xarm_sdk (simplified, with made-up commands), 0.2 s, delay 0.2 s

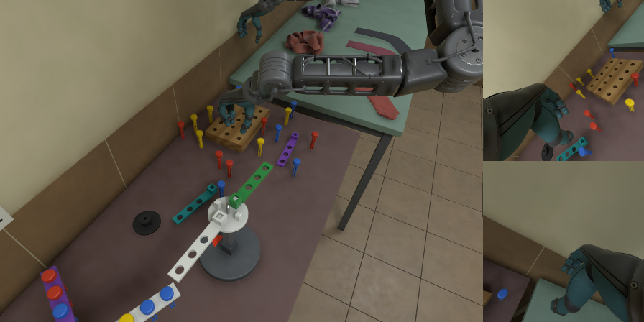R 281 -209 248, 0 0 -100, 57 -82 0, 60, tips 15 9 124, 21 84 125, 4 84 125, -12 85 122. L 488 301 263, 9 6 -99, -49 87 0, 32, tips 15 -23 125, 24 -70 125, 7 -71 125, -10 -40 66. Base. Camera 669 894 797, -21 -64 -74, -95 30 2
right.set_servo_cartesian([281.2, -209.2, 248.2, -179.7, -0.1, 34.8])
right.set_gripper_position(528)
right.move_thumb(14.9, 9.5, 124.2)
right.move_index(21.0, 83.9, 125.5)
right.move_middle(4.0, 84.3, 125.2)
right.move_ring(-12.5, 85.0, 121.8)
left.set_servo_cartesian([488.4, 300.8, 262.7, 179.9, 6.3, -150.6])
left.set_gripper_position(288)
left.move_thumb(14.5, -23.2, 124.7)
left.move_index(23.6, -70.3, 125.2)
left.move_middle(6.6, -71.0, 125.4)
left.move_ring(-9.8, -40.4, 66.2)
base.move(0.0, 0.0, 0.0)

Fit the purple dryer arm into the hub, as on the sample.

right.set_servo_cartesian([281.9, -209.6, 248.5, -179.8, -0.1, 34.8])
right.set_gripper_position(529)
right.move_thumb(15.5, 9.1, 124.3)
right.move_index(21.0, 83.8, 125.4)
right.move_middle(4.0, 84.8, 124.9)
right.move_ring(-12.5, 84.8, 121.8)
left.set_servo_cartesian([489.1, 300.4, 262.9, 180.0, 6.3, -150.6])
left.move_index(23.7, -70.8, 125.2)
left.move_middle(6.6, -71.1, 125.4)
left.move_ring(-9.9, -40.3, 65.8)
base.move(-59.3, -58.8, -4.7)
